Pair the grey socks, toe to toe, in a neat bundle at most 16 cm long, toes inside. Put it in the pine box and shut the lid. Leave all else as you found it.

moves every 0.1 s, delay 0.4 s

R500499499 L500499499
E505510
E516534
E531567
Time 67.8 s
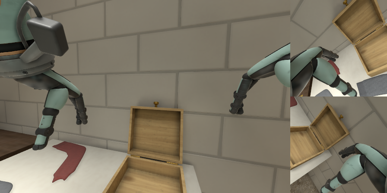C505 R549510288500600500495500600081t513490603i518589604m503590605e608508245 L463520296500600500505500400080t513510603i518411604m503410605e402510249 E498484

E546598
E555617
E557621
E551608
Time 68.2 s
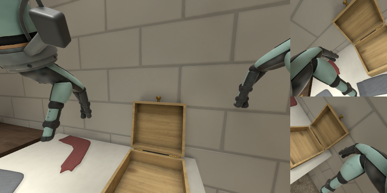C512 R552507285500600500501500600081t513490603i518589604m503590605e609506239 L467517298500600500499500400080t513510603i518411604m503410605e403507254 E501491

E538580
hold
hold
hold
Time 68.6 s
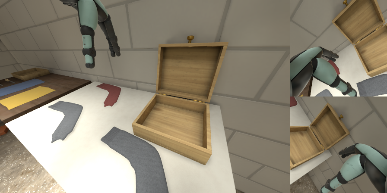C540 R565496274500600500523500597081t513490603i518589604m503590605e609495216 L484506305500600500477500403080t513510603i518411604m503410605e413496277 E515520

hold
hold
hold
hold
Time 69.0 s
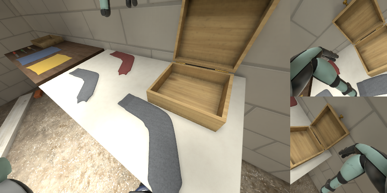C548 R568493271500600500530500595081t513490603i518589604m503590605e609492210 L490503308500600500470500405080t513510603i518411604m503410605e417494285 E519529

R499497498 L499497498
R499492497e499495499 L499492497e499494497
R498487496501500500500e499488496 L498487496501500500500e498485493
R498482495e499482494 L498481495e497479491
R499478496e498477494 L498477496e498476491
R499474498e496474494 L499474498e499473490
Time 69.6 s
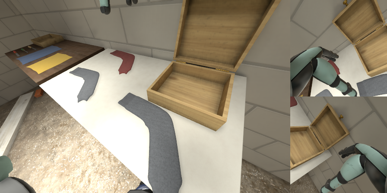C548 R569493271500600500530500595081t513490603i518589604m503590605e608491210 L491503308500600500470500405080t513510603i518411604m503410605e417493285 E519529

R500473499e495473495 L500473499e500473491
R500475500e496475495 L500475499e500475492
R500478500501500499500e497477496 L500478500501500499500e499477494
R499479499e498478496 L500479500e499478494
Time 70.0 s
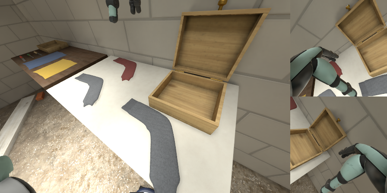C545 R570495276500600501531499595081t513490603i518589604m503590605e609493213 L493505314500600501469501405080t513510603i518411604m503410605e418494287 E519529

R499478499e497477496 L499479499500500500500e500478494
R499480499e497478496 L499480499e500479495
R500482499e498479496 L499482499e500480496
R500480500e498479496 L500481500e500480496
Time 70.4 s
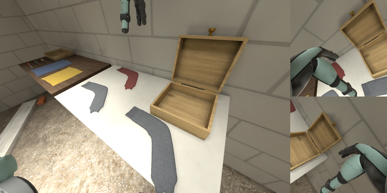C542 R573498283501600501531499595081t513490603i518589604m503590605e609495216 L495507321501600501469502405080t513510603i518411604m503410605e420495290 E519529

R500478500e497478497 L500479500e501478495
R500479500e497478497 L500478499e501478495
R500479500500500500500e497478497 L499479500e501479496
R499480499e497478497 L499480500e501479496
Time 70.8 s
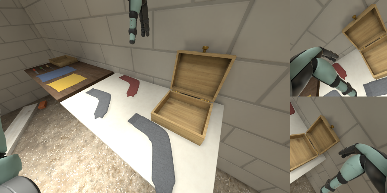C539 R575501289501600501531499595081t513490603i518589604m503590605e610497220 L498510327500600501469501405080t513510603i518411604m503410605e422497294 E519529

R499480500e497479498 L500480500e501479496
R500480500e497479498 L500480500500500500500e502480497
R500481500e498480498 L500481500e501481497
R500480500500500500500e497480499 L500480500e501480497
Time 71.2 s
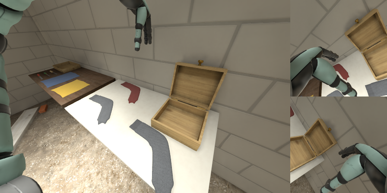C537 R577503295500600501532499595081t513490603i518589604m503590605e610498224 L500513333500600501468501405080t513510603i518411604m503410605e424498298 E519529

R500481500e497480499 L499481500e501481497
R500484500e499482499 L499484500500500500500e501483498
R500489501500500501500e501485499 L500489500e500485500
R500494501
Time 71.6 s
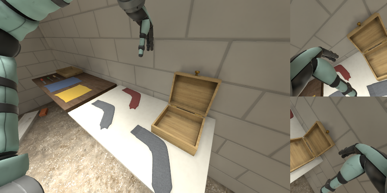C535 R579505300500600501532499595081t513490603i518589604m503590605e611499227 L502515338500600501468501405080t513510603i518411604m503410605e426500301 E519529

L500499500
hold
L499496499500500500500
L499496498
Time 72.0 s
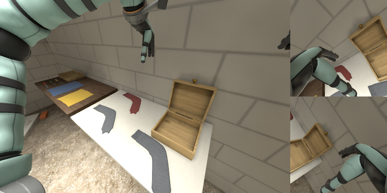C533 R580509305500600500532500595081t513490603i518589604m503590605e612501230 L503519342500600500468500405080t513510603i518411604m503410605e427501304 E519529

hold
R498498498500500500500
R496500499500500502500
R492503502500499506500
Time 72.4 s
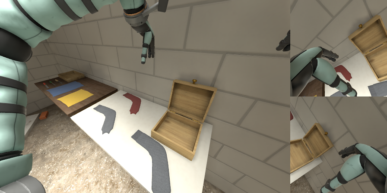C533 R580508304499600500532500595081t513490603i518589604m503590605e612501229 L503518342500600500468500405080t513510603i518411604m503410605e427501303 E519529

R486506504501499510500e503504503
R480508504502500515500e505506502
R475509504501500521500e507509502
R469510503500500526500e508511503
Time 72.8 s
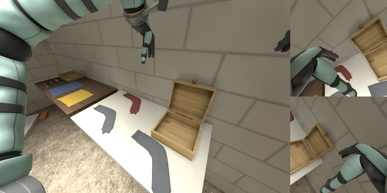C533 R579509305495600500531501595081t513490603i518589604m503590605e612501230 L503518342500600500468500405080t513510603i518411604m503410605e428501303 E519529

R463508502499501532500e509513504
R459504499496503539500e510515503
R456498496491506545500e511517503
R457490494486508550500e512519503
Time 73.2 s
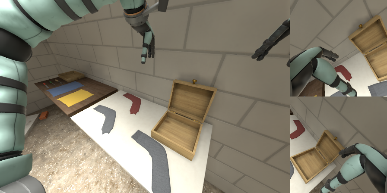C533 R567514307466594501530510595081t513490603i518589604m503590605e615505231 L503518342500600500468500405080t513510603i518411604m503410605e427501303 E519529

R461482493481510556500e512520502
R470474493474513560500e513521498
R482469496466514563500e512521497
R495467502459514566500
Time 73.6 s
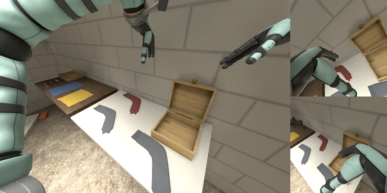C533 R546513306416554497522540589081t513490603i518589604m503590605e619512232 L503518342500600500468500405080t513510603i518411604m503410605e427501303 E519529

R510471510453514568500
R524481517448513568500
R535495522445513569500
R542513525443513568500
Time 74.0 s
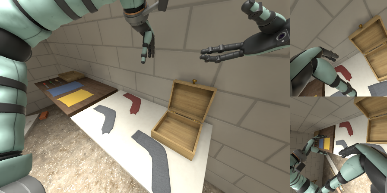C533 R538498306407465514478580556081t513490603i518589604m503590605e625520231 L503518342500600500468500405080t513510603i518411604m503410605e427501303 E519529

R544532523443513567500
R543548518444515565500e508518489
R539562510446517562500
R532570499449519558500
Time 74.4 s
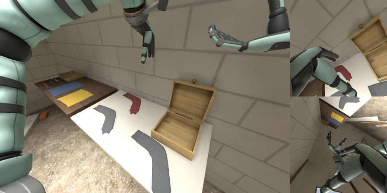C533 R554495318477439576411544508081t513490603i518589604m503590605e629529227 L503518342500600500468500405080t513510603i518411604m503410605e427501303 E519529

R526574488452522553500e505512487
R519573478455524546500e504512490
R513569471459525540500e504509489
R509562465463525533500e501507492 L499499499
